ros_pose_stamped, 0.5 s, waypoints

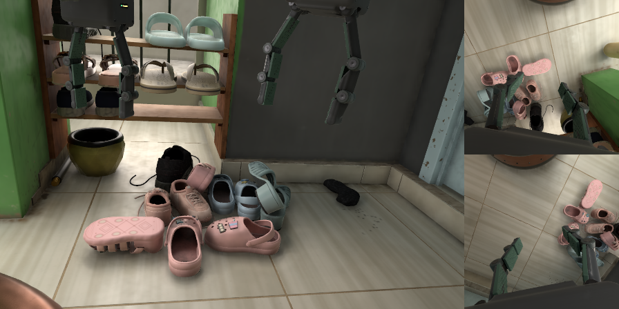R 555 -102 364, -15 4 -99, 9 100 2, 95. L 464 209 314, -1 1 -100, -25 97 1, 85. Camera 117 -284 462, 78 51 -37, 57 -82 9
right_pose: {position: {x: 0.5546, y: -0.1023, z: 0.3635}, orientation: {x: -0.046, y: -0.996, z: -0.016, w: 0.075}}
right_gripper: {position: 0.0950}
left_pose: {position: {x: 0.4645, y: 0.2094, z: 0.3144}, orientation: {x: 0.124, y: -0.992, z: -0.003, w: 0.004}}
left_gripper: {position: 0.0847}

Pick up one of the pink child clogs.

right_pose: {position: {x: 0.6598, y: -0.1146, z: 0.3480}, orientation: {x: -0.138, y: -0.966, z: -0.048, w: 0.214}}
left_pose: {position: {x: 0.5354, y: 0.0734, z: 0.1543}, orientation: {x: 0.337, y: -0.942, z: 0.001, w: 0.000}}
